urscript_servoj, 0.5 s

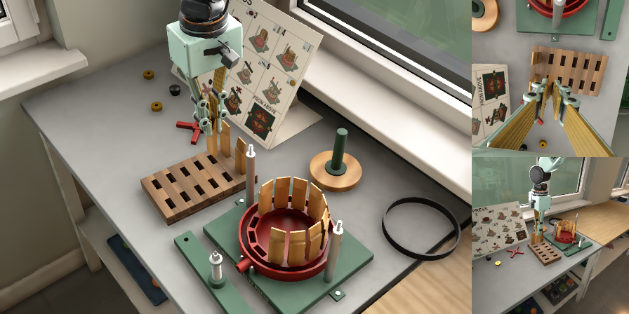R joints -21 45 94 0 41 117, 812 296 154, 1 0 -100, -99 11 -1, 10. Torso joints 158. Base. Camera 319 -409 906, 44 55 -71, 78 -63 -1
servoj([-0.3628, 0.7799, 1.6425, -0.0056, 0.7099, 2.0472])
rq_move(241)
set_torso([0.158])
set_base([0.000, 0.000, 0.0000])

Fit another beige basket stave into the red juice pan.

servoj([-0.2332, 0.6672, 1.8705, 0.0039, 0.6047, 1.8711])
rq_move(255)
set_base([0.000, 0.000, 0.0001])
